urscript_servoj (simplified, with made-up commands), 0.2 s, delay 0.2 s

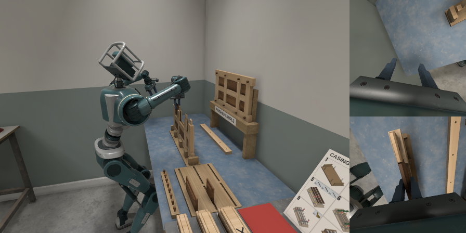R joints 113 7 -101 83 113 -86 -3, 445 29 256, 1 -1 -100, 97 -25 1, 15. L joints 103 86 -79 122 84 -94 -21, 407 400 291, 40 11 -91, -74 -55 -39, 59. Torso joints 330. Base. Camera -222 -1267 692, 42 85 -33, 89 -45 -3
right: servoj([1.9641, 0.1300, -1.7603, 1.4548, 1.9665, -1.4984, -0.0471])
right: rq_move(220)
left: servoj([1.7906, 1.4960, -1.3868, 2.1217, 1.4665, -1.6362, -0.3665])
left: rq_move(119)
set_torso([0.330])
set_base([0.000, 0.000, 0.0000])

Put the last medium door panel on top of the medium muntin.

right: servoj([1.9418, 0.1315, -1.7954, 1.4811, 1.9424, -1.4466, -0.0362])
right: rq_move(255)
left: servoj([1.7913, 1.4951, -1.3863, 2.1206, 1.4670, -1.6375, -0.3667])
set_base([0.000, 0.000, -0.0001])
